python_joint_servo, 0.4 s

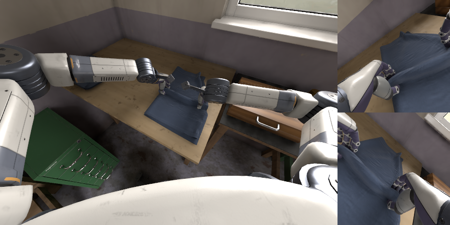R joints 67 57 -76 132 38 -95 98, 479 -223 17, 5 6 -100, 89 -45 2, 33, tips 16 25 123, 21 73 125, 4 74 125, -12 73 122, -27 75 109. L joints 98 16 -111 89 68 -41 56, 597 -63 17, -1 -8 -100, -84 55 -4, 21, tips 16 -32 123, 21 -67 125, 4 -69 125, -13 -67 122, -28 -69 109. Torso joints 547. Base. Head -9 54. Camera 121 -11 470, 58 -9 -81, -15 -99 0
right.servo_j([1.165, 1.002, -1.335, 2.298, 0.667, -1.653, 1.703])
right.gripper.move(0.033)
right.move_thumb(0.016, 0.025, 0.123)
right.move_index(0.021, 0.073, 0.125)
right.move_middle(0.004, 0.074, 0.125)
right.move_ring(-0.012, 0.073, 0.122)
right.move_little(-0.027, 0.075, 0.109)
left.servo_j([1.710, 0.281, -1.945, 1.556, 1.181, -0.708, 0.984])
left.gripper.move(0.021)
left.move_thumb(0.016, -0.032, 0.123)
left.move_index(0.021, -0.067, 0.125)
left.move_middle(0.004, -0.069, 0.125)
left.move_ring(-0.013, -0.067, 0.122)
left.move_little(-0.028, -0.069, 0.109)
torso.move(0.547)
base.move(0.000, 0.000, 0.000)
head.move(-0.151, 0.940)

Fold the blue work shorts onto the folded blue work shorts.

right.servo_j([1.156, 1.000, -1.341, 2.292, 0.657, -1.646, 1.703])
right.gripper.move(0.008)
right.move_thumb(0.016, 0.039, 0.120)
right.move_index(0.021, 0.063, 0.123)
right.move_middle(0.004, 0.065, 0.123)
right.move_ring(-0.012, 0.066, 0.122)
right.move_little(-0.027, 0.068, 0.109)
left.servo_j([1.703, 0.279, -1.949, 1.548, 1.187, -0.707, 0.977])
left.gripper.move(0.045)
left.move_thumb(0.015, -0.015, 0.124)
left.move_index(0.021, -0.076, 0.125)
left.move_middle(0.003, -0.075, 0.126)
left.move_ring(-0.013, -0.077, 0.122)
left.move_little(-0.027, -0.076, 0.109)
head.move(-0.148, 0.940)
